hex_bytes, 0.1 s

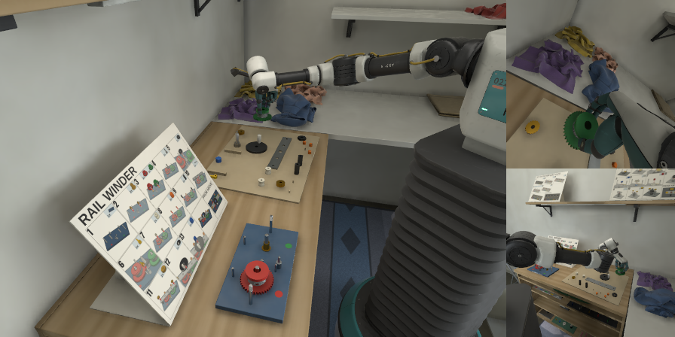R 44 512 1259, 0 100 0, 39 0 92, 44, tips 15 15 124, 24 74 125, 6 73 125, -10 42 57, -22 41 52. Base. Camera 642, 0 54 84, 100 0 0

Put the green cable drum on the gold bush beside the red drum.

7FA8047FD800800800B3C800800800800800800800800800800800800800800800800800800
